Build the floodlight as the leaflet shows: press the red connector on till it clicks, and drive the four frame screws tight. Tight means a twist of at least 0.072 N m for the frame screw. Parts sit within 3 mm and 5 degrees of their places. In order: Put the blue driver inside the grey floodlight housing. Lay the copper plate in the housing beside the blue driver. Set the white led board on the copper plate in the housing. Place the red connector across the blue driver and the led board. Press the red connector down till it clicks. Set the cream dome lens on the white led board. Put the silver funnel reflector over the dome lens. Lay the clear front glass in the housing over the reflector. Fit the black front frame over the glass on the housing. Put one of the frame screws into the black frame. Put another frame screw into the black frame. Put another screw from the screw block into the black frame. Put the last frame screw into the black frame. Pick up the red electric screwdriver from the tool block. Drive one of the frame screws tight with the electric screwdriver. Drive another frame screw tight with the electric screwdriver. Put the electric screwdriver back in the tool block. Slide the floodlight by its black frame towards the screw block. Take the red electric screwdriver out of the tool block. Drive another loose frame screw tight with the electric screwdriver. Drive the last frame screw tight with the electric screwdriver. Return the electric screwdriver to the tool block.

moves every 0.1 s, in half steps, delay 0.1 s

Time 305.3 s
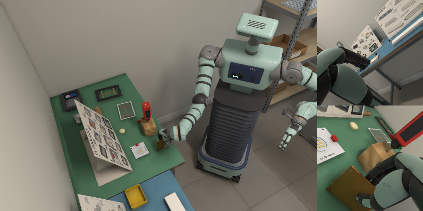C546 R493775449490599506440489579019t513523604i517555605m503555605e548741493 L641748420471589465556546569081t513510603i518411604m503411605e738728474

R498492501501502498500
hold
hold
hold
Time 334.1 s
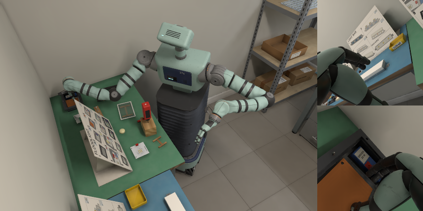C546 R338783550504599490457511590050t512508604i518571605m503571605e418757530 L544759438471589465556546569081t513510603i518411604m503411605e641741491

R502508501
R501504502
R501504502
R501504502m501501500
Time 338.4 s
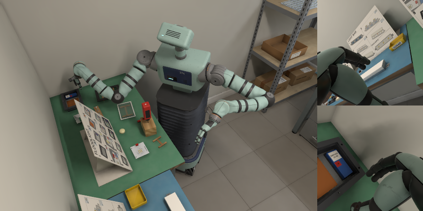C546 R350763559500599489437509577050t512508604i518571605m503571605e423759526 L545759438471589465556545569081t513510603i518411604m503411605e642741491

B488532508
B485540510
B482547511
B480553512
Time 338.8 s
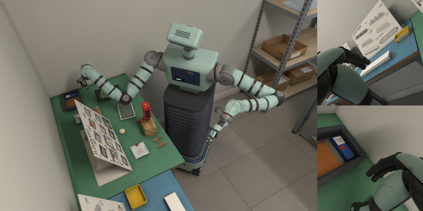C546 R369763553500599489435509576050t512508604i518571605m503571605e445759521 L566759438472589464554545570081t513510603i518411604m503411605e665741493

B479557513
B477560514
B476562515
B477562515
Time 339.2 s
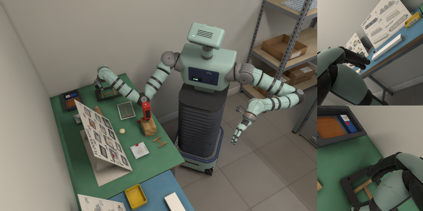C546 R393763545501599489432509573050t512508604i518571605m503571605e468759517 L595759437473589463552545572081t513510603i518411604m503411605e689741496

B478559514
B479556513
B481551512
B483545511
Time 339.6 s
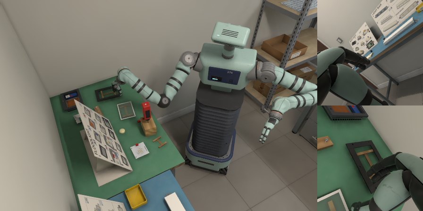C546 R427762537501599489429508570050t512508604i518571605m503571605e505759512 L633759439475589462548546575081t513510603i518411604m503411605e726741502

B486538509
B489530507
B492520505
B496510503
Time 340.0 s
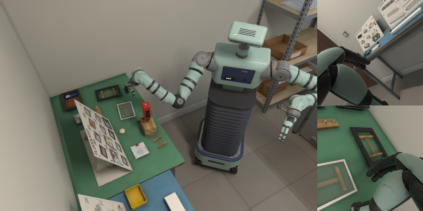C546 R443762533501599489427508568050t512508604i518571605m503571605e518759511 L652760440475589462546546576081t513510603i518411604m503411605e740741505

hold
hold
hold
hold
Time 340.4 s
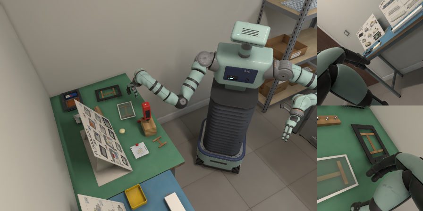C546 R445763532502599489427509568050t512508604i518571605m503571605e521759510 L654759441476589461546545576081t513510603i518411604m503411605e743741506

hold
R503496503
hold
hold
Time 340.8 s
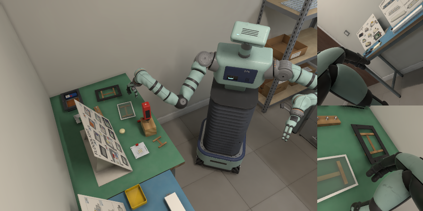C546 R446762533501599489427508568050t512508604i518571605m503571605e522759510 L655759441476589461546546576081t513510603i518411604m503411605e743741506

hold
hold
Rt501499500i500501500m500499500
Rt501495501i499505501m500491498
Rt500489501i497512500m501473482
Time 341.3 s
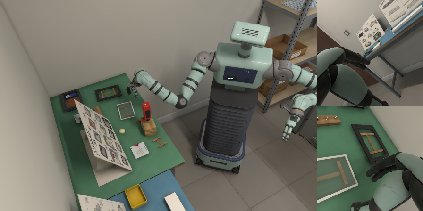C546 R446763533501599489427508568050t513508604i518572606m503570605e521759510 L655759441476589461546546576081t513510603i518411604m503411605e743741506

Rt500485499i496515498m501469467
Rt500486498i496512497m501479464
Rm501492476
Rt500496499
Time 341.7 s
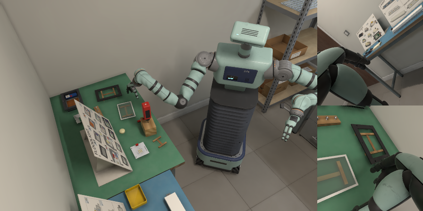C546 R445763533501599489427508568056t513494604i514586604m504539574e521759510 L655759441476589461546546576081t513510603i518411604m503411605e743741506

Ri500501500m501499496
Rm500500498
Rm500500499
hold
hold
